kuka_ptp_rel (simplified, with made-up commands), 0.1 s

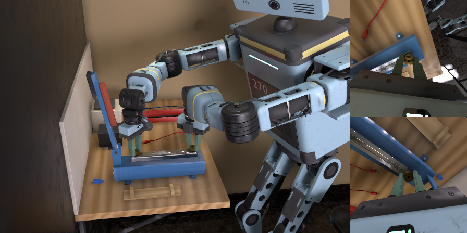R joints 95 20 -87 69 -101 85 -76, 575 -126 103, 0 0 -100, 82 57 0, 24. L joints 97 2 -97 96 -102 85 -50, 366 -70 103, 0 0 -100, -57 82 0, 24. Torso joints 473. Base. Camera 875 1023 811, -33 -84 -44, -93 38 -1

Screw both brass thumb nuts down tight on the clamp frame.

R: GRIP(39.1)
L: PTP_REL {A1 -0.01, A2 0.02, A3 0.00, A4 0.01, A5 -0.01, A6 -0.02, A7 -0.43}
L: GRIP(39.1)
